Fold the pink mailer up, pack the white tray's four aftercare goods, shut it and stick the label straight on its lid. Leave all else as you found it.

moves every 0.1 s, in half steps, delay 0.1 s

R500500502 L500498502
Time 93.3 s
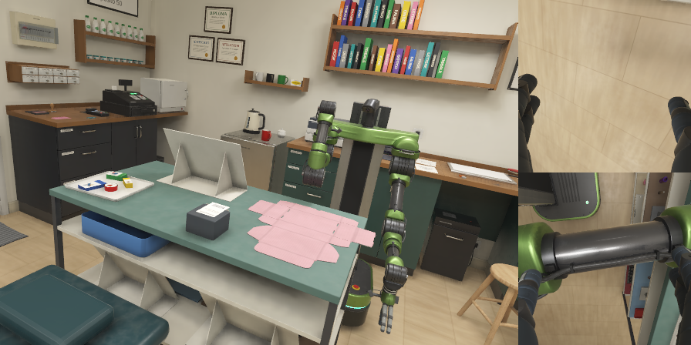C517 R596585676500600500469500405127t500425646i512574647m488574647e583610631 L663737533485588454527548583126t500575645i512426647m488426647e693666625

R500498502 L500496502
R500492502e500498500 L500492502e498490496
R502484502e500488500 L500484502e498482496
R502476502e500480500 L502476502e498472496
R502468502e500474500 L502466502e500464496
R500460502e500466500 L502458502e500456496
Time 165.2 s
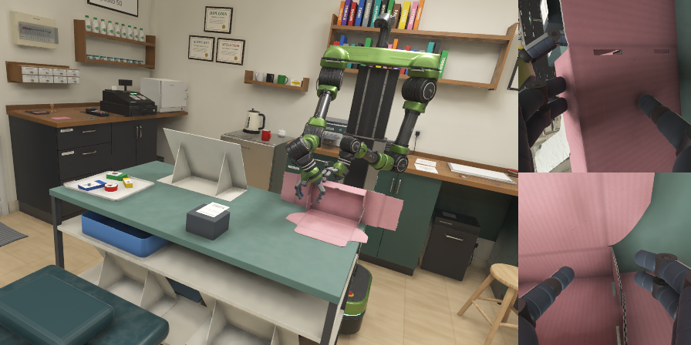C517 R569618581511596524410500543061t500460645i512538646m488538646e578565654 L590611598439556444541583538071t500544645i512455647m488456646e691587661

R419432582463504516500 Lm500514499
R437430591461506516500 Li500514499
R462428600461506516500 Lm500514499
R488430606459506514500 Lm500515499
R510440611463506510500
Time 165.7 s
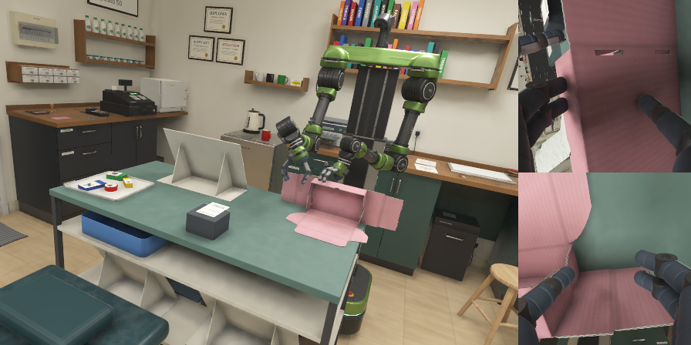C517 R554604597501600496411503546060t500461645i512538646m488538646e578578675 L590611598439555444541583538070t500544645i512456646m488457647e691587661

R526456612468504506500
R532482606474500503500 Li500514500
R533508594478498501500
R528536576482498499500
R523562559484498497500 L504514502
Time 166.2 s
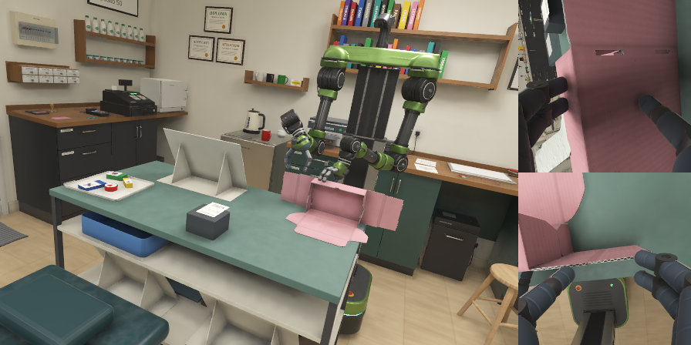C517 R559599618497597474412509546060t500461645i512538646m488538646e590587698 L590611598439555443541583538070t500544645i512457647m488457647e691587661

R516582539488498495500
R509590519490498493500 Li500514499
R498582496492498492500 Lm500515499
R487564475495498488500
R478544459499496480500
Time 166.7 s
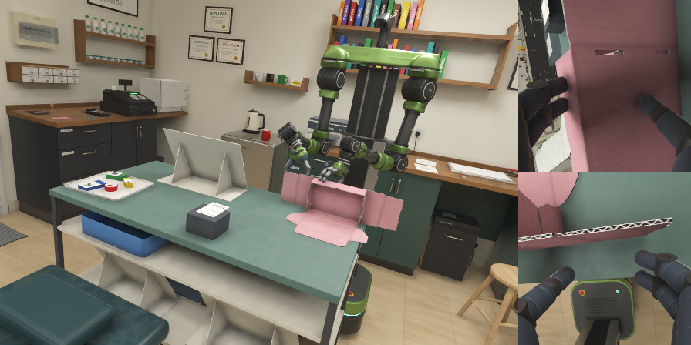C517 R561614623501594467412517544060t500461645i512538646m488538646e599588711 L590611598439555443540583538070t500544645i512457647m488457647e691587661

R475528445504492472500
R475518441508490466500
R479514443512488463500
R487510445516490461500 Li500515499
R493512444520492459500
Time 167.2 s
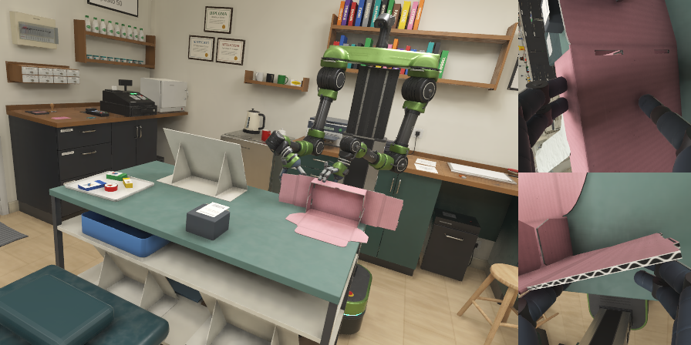C517 R557620613524593471414534539059t500462645i512538646m488538646e588587699 L590611597439555443540583538070t500544645i512456647m488456647e691587661

R499512442526496461500 Lm500516498
R507512440530498464500t500498501
R511512439534500466500 Lm500516498
R515510439536502470500
R514508435537504474500t500496500 Li500516498m500516498
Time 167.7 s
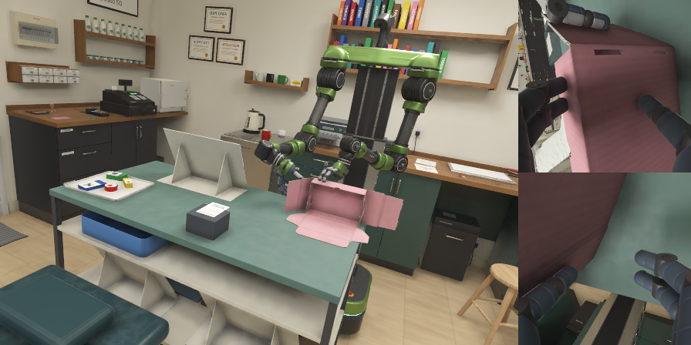C517 R557623602549586490424548544057t500464645i512538646m488538646e574580682 L590611597439555443540583538070t500544645i512456647m488457646e691587661

R510506430537504478500
R512504429535504484500t500495500
R518502427533504490500 Li500516499
R536502432530504494500 Lm500516499
R556500437528502498500
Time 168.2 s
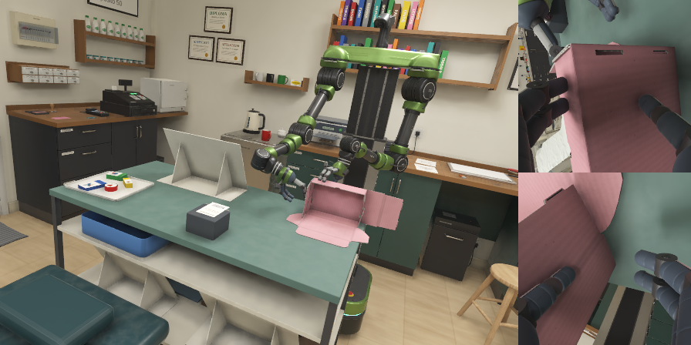C517 R560624588561579510432545557059t500462645i512538646m488538646e563565662 L590611597439555443540583538069t500544645i512457646m488458646e691587661

R561502453522500501500 Lm500515499
R546502470t500494501
R525502489506500502500t500494501
Lm500514500
Rt500496500 Li500515499
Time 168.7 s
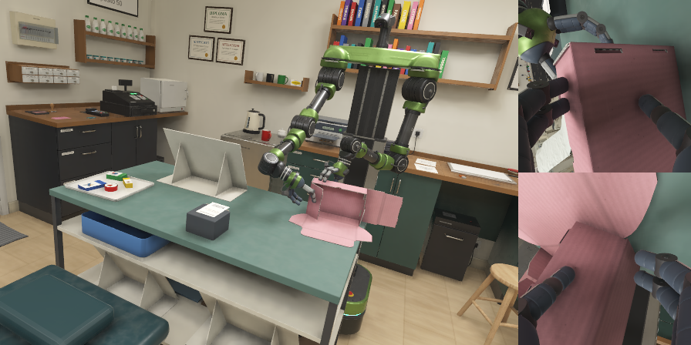C517 R568624580561577519432538563061t500460646i512538646m488538646e562554649 L590610598439555443540584538069t500544645i512458646m488458646e691587661

hold
Rt500497500 Lm500513500
Rt500498500 L502512504500500498500
Rt500499500 L502506504498500502500
L500502504494500506500
L500498504494502508500m500512500
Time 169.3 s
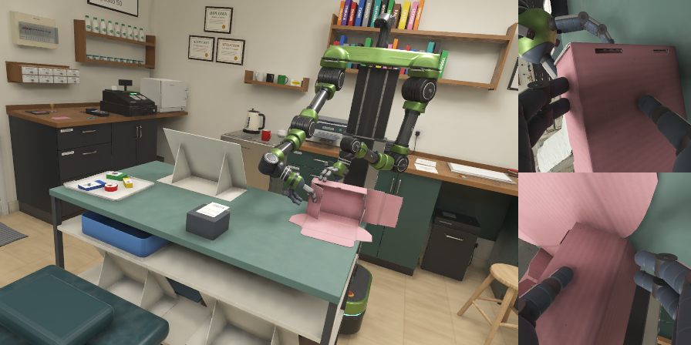C517 R568624580561577519433538563062t500459646i512538646m488538646e563554649 L590610598439554442539584537068t500544645i512458646m488459646e692588661

Rt500501500 L500500504494502506500i500513499
Li500511499m500509500
Lt500496501i500509499m500507500
Rt500501500 Lt500495501i500507499m500506500
L500504500m500504500
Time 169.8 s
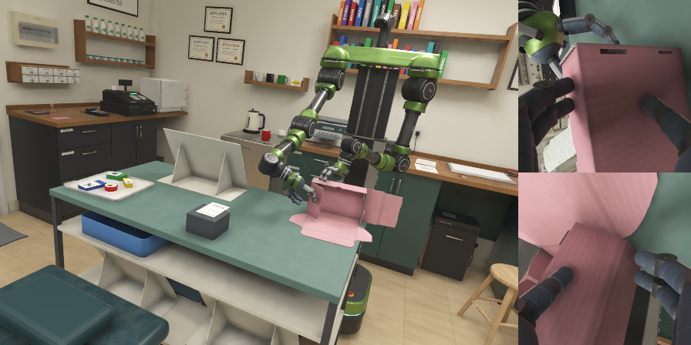C517 R568624580561577519433538563062t500459646i512538646m488538646e563555650 L590610598437549441536587534068t500547645i512462647m488462647e694588663

Rt500502500 Lt500494500i500505499
Lm500503499
Rt500502500 Lt500493500i500504499m500502499
R508498502504494504500t500502500 Li500504499m500502499
R520494503511486511500 Li500503500
R530490504519478517500 Lt500493501m500502500
R538488504523474523500 Li500503500m500501500
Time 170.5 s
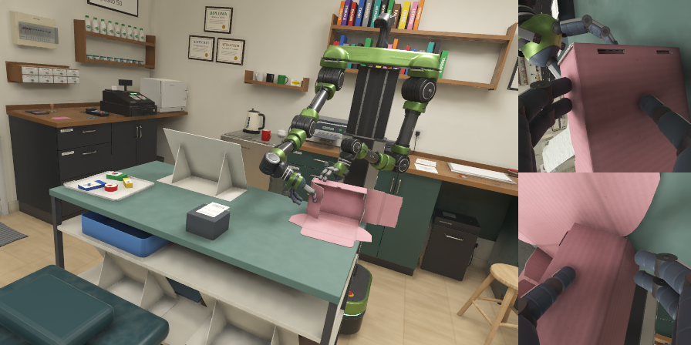C517 R569624581558578524429534562059t500462645i512538646m488538646e563554648 L590610598437550441536587534068t500545645i512460647m488460647e694588663

R540486510525472523500 Li500503500
R543488518525470521500 Lt500494500
R537490524523474517500t500499500 Li500503500m500502500
Rt500498500 Lm500502500
Lm500501500
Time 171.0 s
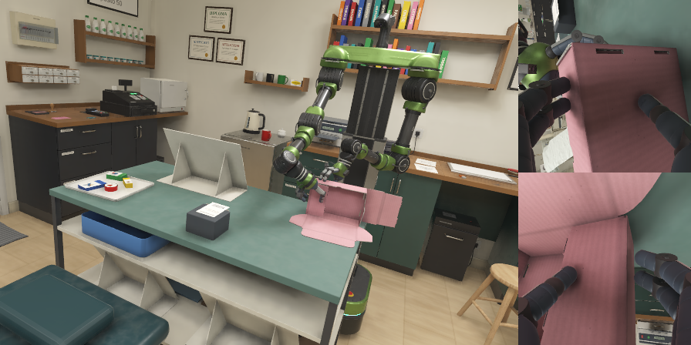C517 R576622583540579546415514551058t500463645i512538646m488538646e569549641 L590610598437550441536587534068t500543646i512459647m488458647e694588663

Rt500498500 Lt500495499i500503499
Li500502499
hold
R504498506502498500500t500504500i500496500m500496500
R509496523508488504500t500505500i500495500m500495500
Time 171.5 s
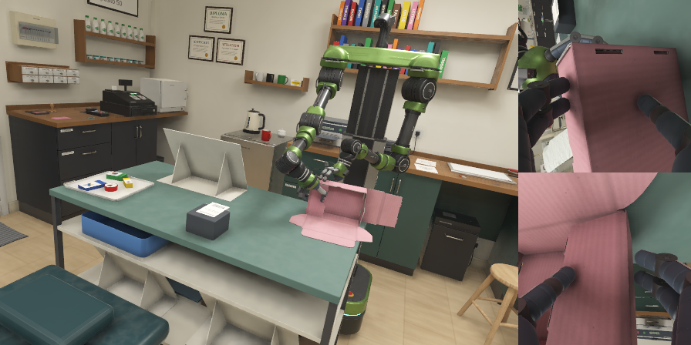C517 R577622584539578549414512550060t500461645i512538646m488537646e571548640 L590610598437550441536587534068t500543645i512458646m488458647e694588663

R512494539516478509500m500495500
R509494547519474511500t500505500i500495500m500495500 Lt500497500m500502500
R506494544520474509500t500505500i500495500m500501500 Lt500498500i500503501
R500496536514480507500t500499500m500502500
R496496528510486505500t500498500i500496500
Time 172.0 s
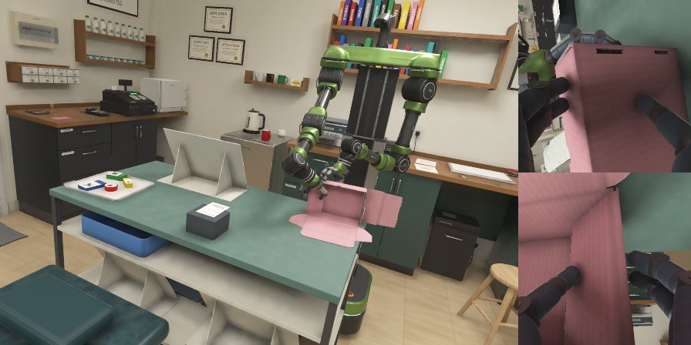C517 R578621591527574561407502538048t500467645i512531646m488533647e573549640 L590610598436549441536587534068t500542645i512457647m488456646e694588663

R497498524508492502500i500496500 Lt500499500i500503500m500503500
R495498520506496500500i500496500
R497500514i500496500
Ri500496500 Lt500500501
R500502506i500496500 Lm500504500
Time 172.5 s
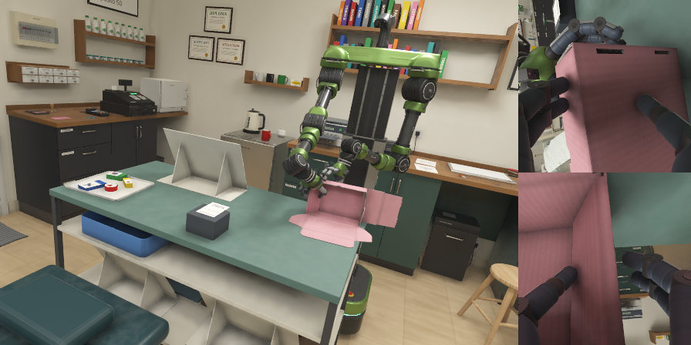C517 R577621594523572566406499533049t500464645i512525646m488534647e574549639 L590610598436549441536587533068t500542645i512457647m488457646e694588663

Ri500496500
R500502504498500500500i500496500 Lt500501500
Ri500496500
R500502504t500501500i500496500
Rt500501500i500496500 Li500502500
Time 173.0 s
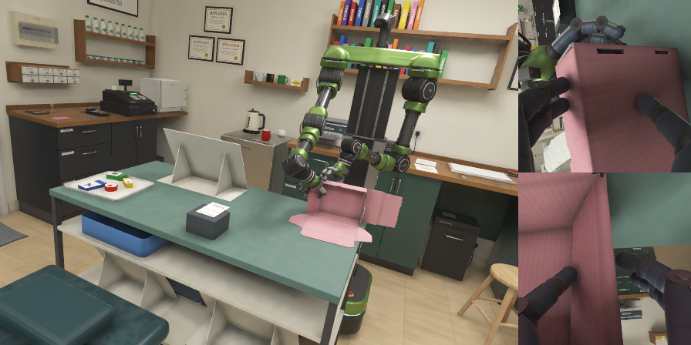C517 R576621594523572565406500533047t500463645i512519646m488534647e574548639 L590610598436549441536587533069t500543646i512458647m488457646e694588663

R502502504t500501500i500496500 Lt500500499
R502502504498500502500i500496500
R502502504t500504499i500498499m500497499 Lm500504500
R502502504t500515497i500491496m500489498 Lt500501500
Rt500525493i500484493m500481496
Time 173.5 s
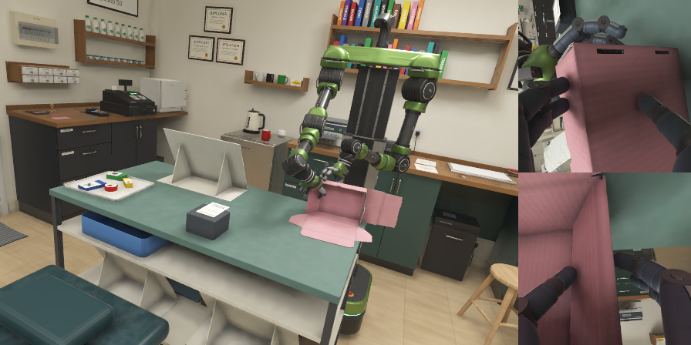C517 R576622594523573565406500534043t500464645i512516646m488533646e574550640 L590610598436549440536587533069t500543645i512458647m488457646e694588663

R500500502t500525492i500481492m500482496
Rt500519494i500478491m500485496
Rt500515496i500474490m500489497
Rt500516496i500473489m500491498
Rt500517495i500472488m500491498
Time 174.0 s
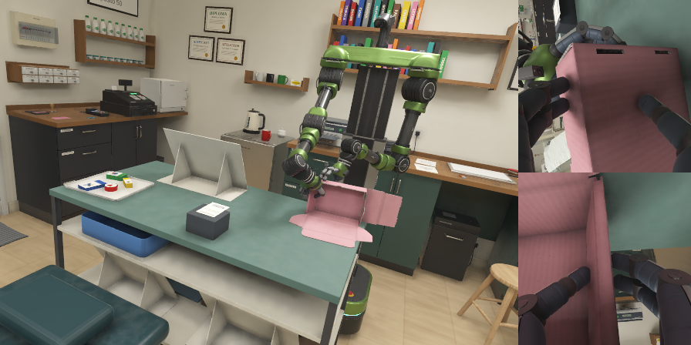C517 R576622594522573565406499534018t500479642i512512646m488514643e574549640 L590610598436549440536587533069t500544645i512458647m488457646e694588663

Rm500491497
Rt500518493
hold
Lt500500501i500501499
hold
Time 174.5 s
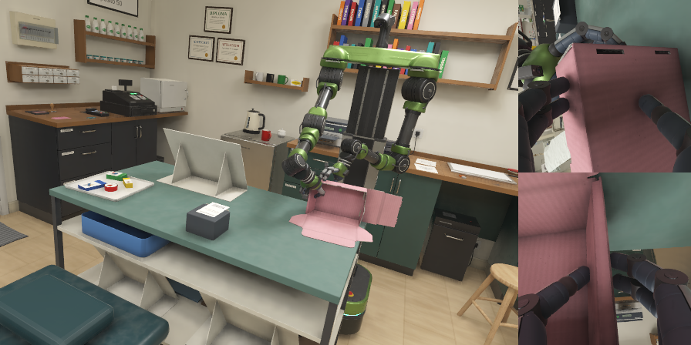C517 R576622594522573565406499534017t500479643i512512646m488513643e574549640 L590610598436549440536587533070t500544645i512458647m488457646e694588663

hold
hold
Li500502500
hold
Li500502501
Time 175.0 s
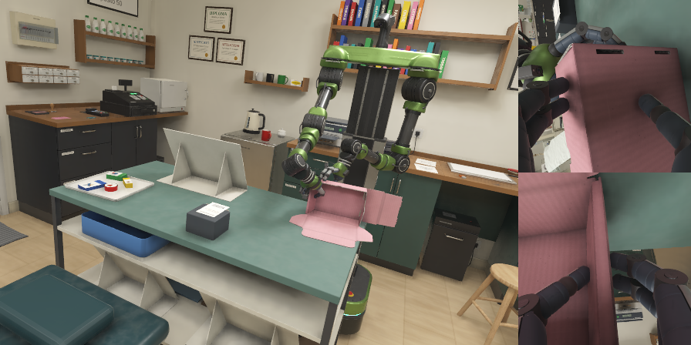C517 R576622594522573565406499534017t500479643i512511646m488513643e574549640 L590610598436549440536587533070t500544646i512457646m488457646e694588663

Lm500505501
hold
Rt500517494i500473486m500491496 Lt500499499m500505500
hold
hold
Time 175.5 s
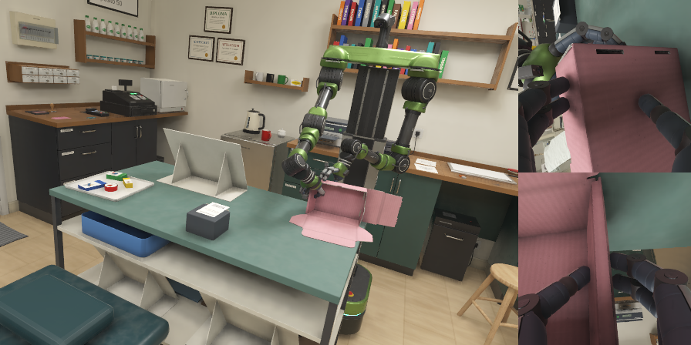C517 R576622594522573565406499534016t500479643i512511646m488513643e574549640 L590610598436549440536587533069t500544646i512457647m488457647e694588663

hold
hold
Li500501500
hold
hold
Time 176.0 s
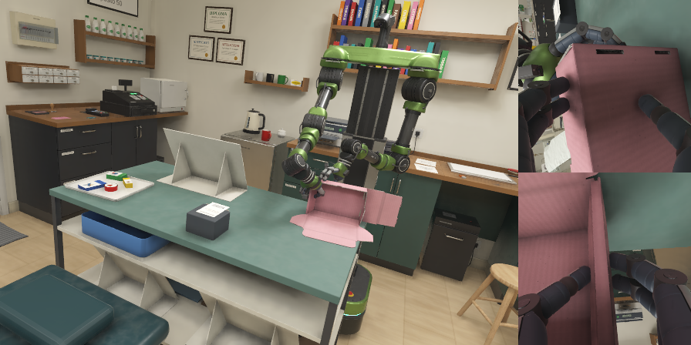C517 R576622594522573565406499534015t500480643i512511646m488513643e574549640 L590610598436549440536587533069t500544645i512457647m488457647e694588663

hold
Rt500515495i500473486m500491495 Lt500500501
hold
hold
R504498506500508498500 L500506502
R502498506500518498500 L500510502
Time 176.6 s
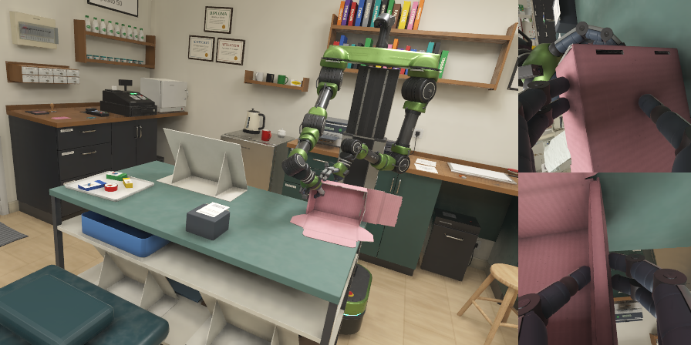C517 R576622594522573565406499534015t500480643i512510646m488512642e574549640 L590610598436549440536587533069t500544646i512457647m488457647e694588663

R498498508500526498500
R498498508500528498500
R498498506500520498500
R502498504500512498500i500478488m500493497 Li500503500m500507500
L500504502t500500499
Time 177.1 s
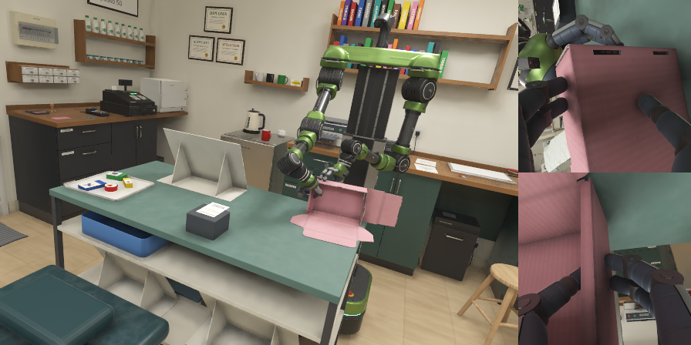C517 R575622595532573561412500547012t500480643i512506645m488510641e573556646 L590611598436549440535587533071t500544646i512456647m488456647e695588663

R504498502t500517494i500476488m500490497 Lm500507499
Li500504499
Li500504500
Rt500515495i500477488m500491497 Lm500507500
Rm500491496
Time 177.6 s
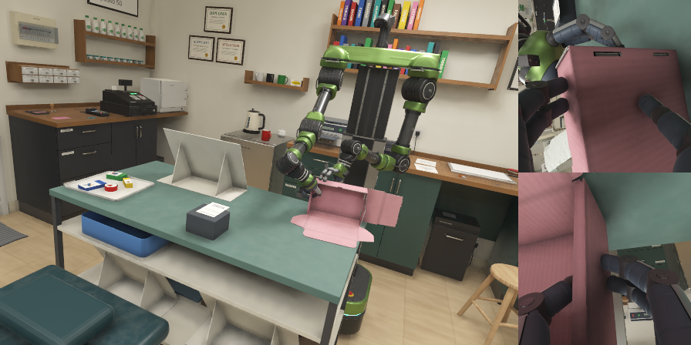C517 R575622595534573560413500549005t500484643i512503645m488507641e573557647 L590611598436549440535587533070t500544645i512457646m488457646e695588663

hold
Ri500477487 Li500504500
Lm500507501
Lt500499501
hold
L502490502506496498500t500508501i500496501m500499501
R504498502 L506460502512486501500t500514500i500490501m500492501
L514436503520476503500i500489501m500491501
L526436509524468505500t500505500i500493500m500492500
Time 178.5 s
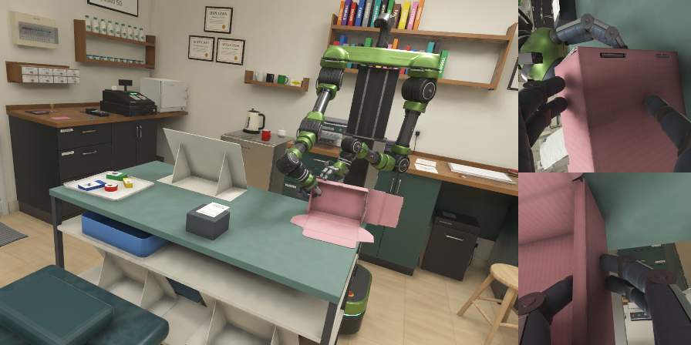C517 R575622595534573560413500549005t500483644i512502645m488506641e573557647 L590608598439551439534586538085t500554646i512450647m488452648e694588662

L535450512528466506500i500497499m500495499
R502498504 L540468508528464506500t500499500
L542480502528464504500
R500498504 L544490496528464504500
L544494492528464506500
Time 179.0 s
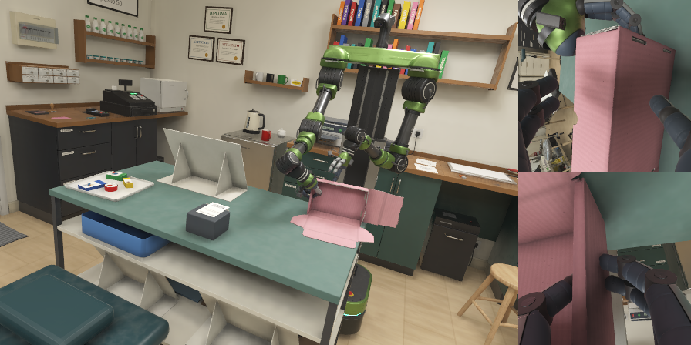C517 R575622595534573560413500549005t500483644i512502645m488506641e573557647 L598600599452561437519578560093t500556646i512446647m488446647e691587661

L545498490526462505500
Rt500515494i500479488m500494497 L545500488526462507500
R502498504t500509497i500483491m500498499 L543502488526462507500
R500496502494502502500 L543500488528464510500
R496490498482504507500 L543496490529466512500
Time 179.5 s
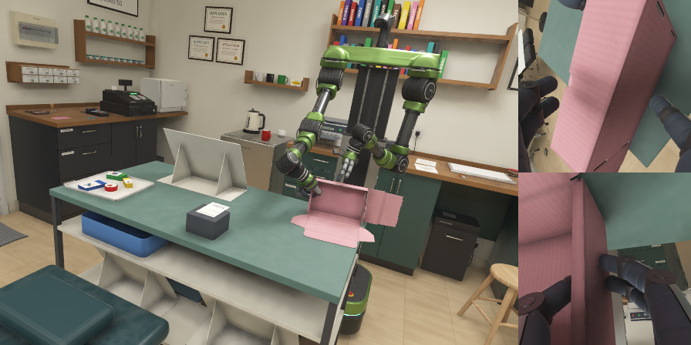C517 R575622595534573560413500549005t500482644i512502645m488507642e573557647 L607600596466571438497565576093t500555646i512446647m488446647e691587660

R494486496467506510500t500512496i500482491m500495498 L544492494529468516500
R494484498459508514500t500514495i500481491m500494498 L544490496529470520500
R498486506455508516500i500482491m500495498 L544488498531470520500
R501488512453508515500t500513496m500496499 L544486496531470520500
R505492518453506515500t500513495 L542484496531470520500
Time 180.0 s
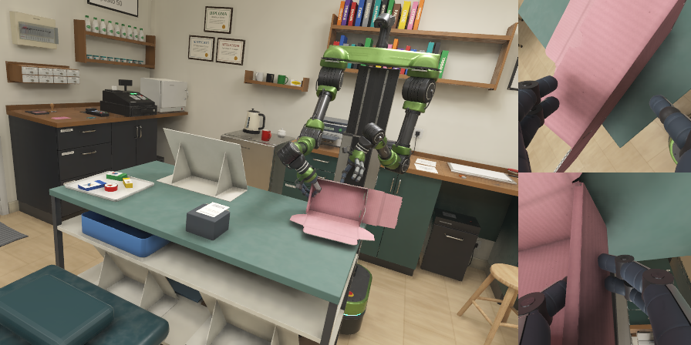C517 R573620594529587539415505552005t500482645i512501646m488506641e576568659 L616599595470579447472546585093t500555646i512446647m488446647e694588660

R507494520453504515500t500515494i500481489m500496498 L542484494531470520500
R509498523453504517500t500518493i500480488m500494497 L542482496531470520500
R509500525453502517500t500520491i500478487m500492496 L542482494533470518500
R511504525453502517500t500521491i500478486m500491496 L540480494533470516500
R509508525455502518500 L538482492533468516500
